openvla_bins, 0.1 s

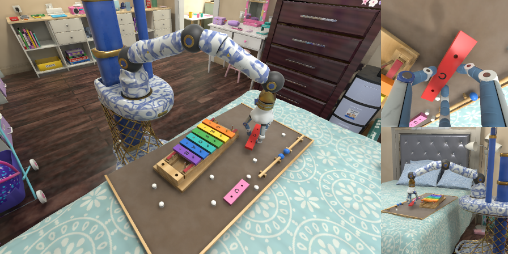R 287 35 805, -1 77 64, 85 34 -39, 47, tips 0 -25 147, 30 17 146, -29 18 147. Base. Camera 597, 1 -77 -64

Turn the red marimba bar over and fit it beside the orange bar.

126 122 123 126 124 124 57 128 128 128 128 128 128 128 128 128 128 128 128
